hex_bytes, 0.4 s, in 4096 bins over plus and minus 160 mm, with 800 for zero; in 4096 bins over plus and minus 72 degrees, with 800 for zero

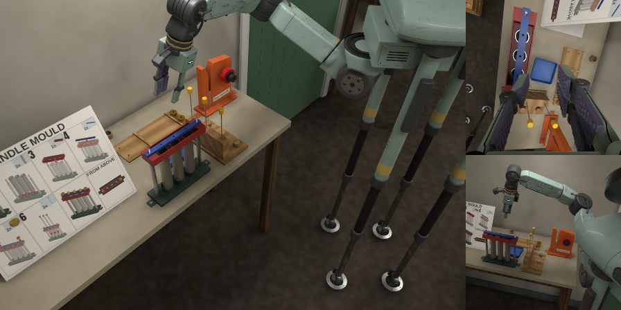R -167 667 865, -27 96 -2, -82 -22 53, 38. Base. Camera 1003, 1 73 69, 100 -1 0

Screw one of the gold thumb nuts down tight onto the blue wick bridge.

5D89EC7346EB897699AF5800800800
